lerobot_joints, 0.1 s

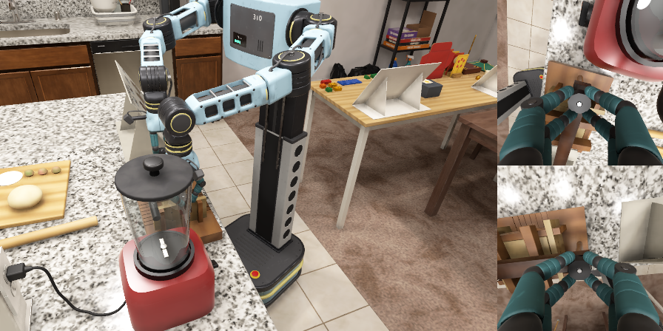R joints 80 -3 -90 54 -98 84 -4, 528 41 163, -1 0 -100, -49 -87 1, 10, tips 19 -15 130, 19 12 130, -19 13 131, -19 -14 131. L joints 83 27 -94 47 -90 81 12, 618 255 164, -1 0 -100, 99 -14 -1, 14, tips 19 14 130, 19 -16 131, -19 -11 130, -19 11 130. Torso joints 893. Base. Camera 1023 826 729, -62 -55 -56, -69 73 5
{"right_j1.pos": 80.0, "right_j2.pos": -2.6, "right_j3.pos": -90.4, "right_j4.pos": 53.7, "right_j5.pos": -97.8, "right_j6.pos": 84.4, "right_j7.pos": -3.9, "right_grip.pos": 9, "right_thumb_x.pos": 18.9, "right_thumb_y.pos": -14.6, "right_thumb_z.pos": 130.4, "right_index_x.pos": 18.6, "right_index_y.pos": 12.0, "right_index_z.pos": 130.4, "right_middle_x.pos": -18.6, "right_middle_y.pos": 13.3, "right_middle_z.pos": 130.9, "right_ring_x.pos": -18.6, "right_ring_y.pos": -13.7, "right_ring_z.pos": 130.5, "left_j1.pos": 83.0, "left_j2.pos": 26.9, "left_j3.pos": -93.5, "left_j4.pos": 47.1, "left_j5.pos": -89.6, "left_j6.pos": 81.0, "left_j7.pos": 12.1, "left_grip.pos": 12, "left_thumb_x.pos": 18.8, "left_thumb_y.pos": 13.7, "left_thumb_z.pos": 130.2, "left_index_x.pos": 18.6, "left_index_y.pos": -16.3, "left_index_z.pos": 131.2, "left_middle_x.pos": -18.6, "left_middle_y.pos": -11.3, "left_middle_z.pos": 129.5, "left_ring_x.pos": -18.6, "left_ring_y.pos": 10.8, "left_ring_z.pos": 129.8, "t1.pos": 893.3, "forward.pos": 0.0, "left.pos": 0.0, "turn_left.pos": 0.0}

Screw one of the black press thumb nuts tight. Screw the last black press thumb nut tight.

{"right_j1.pos": 80.0, "right_j2.pos": -2.9, "right_j3.pos": -90.5, "right_j4.pos": 53.3, "right_j5.pos": -97.8, "right_j6.pos": 84.5, "right_j7.pos": -4.1, "right_grip.pos": 18, "right_thumb_x.pos": 18.9, "right_thumb_y.pos": -20.6, "right_thumb_z.pos": 130.3, "right_index_x.pos": 18.6, "right_index_y.pos": 19.0, "right_index_z.pos": 130.3, "right_middle_x.pos": -18.6, "right_middle_y.pos": 19.8, "right_middle_z.pos": 130.9, "right_ring_x.pos": -18.6, "right_ring_y.pos": -19.6, "right_ring_z.pos": 130.5, "left_j1.pos": 83.0, "left_j2.pos": 27.0, "left_j3.pos": -93.5, "left_j4.pos": 46.7, "left_j5.pos": -89.7, "left_j6.pos": 81.1, "left_j7.pos": 12.1, "left_grip.pos": 21, "left_thumb_x.pos": 18.8, "left_thumb_y.pos": 19.7, "left_thumb_z.pos": 130.7, "left_index_x.pos": 18.6, "left_index_y.pos": -21.8, "left_index_z.pos": 131.2, "left_middle_x.pos": -18.6, "left_middle_y.pos": -18.3, "left_middle_z.pos": 130.0, "left_ring_x.pos": -18.6, "left_ring_y.pos": 18.3, "left_ring_z.pos": 130.2, "t1.pos": 893.4, "forward.pos": 0.0, "left.pos": 0.0, "turn_left.pos": 0.0}
